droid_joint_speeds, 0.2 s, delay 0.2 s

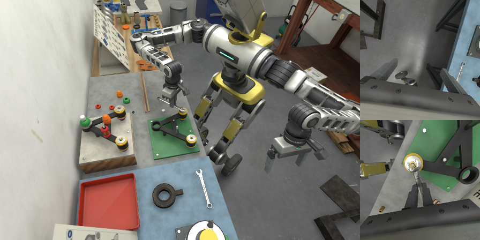R joints 76 40 -82 128 -99 95 -19, 321 -110 97, 0 1 -100, 96 27 0, 12. L joints 133 98 -113 129 -98 109 -92, 303 434 208, 13 22 -97, 87 -50 0, 110. Torso joints 324. Base. Camera 793 411 836, -45 -44 -78, -73 68 3

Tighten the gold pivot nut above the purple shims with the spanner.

[-0.05, 0.03, 0.03, 0.14, -0.03, 0.03, 0.72, 1.00, 0.00, 0.00, 0.00, 0.00, 0.00, 0.00, 0.00, 0.00, 0.000, 0.000, 0.000, 0.00]
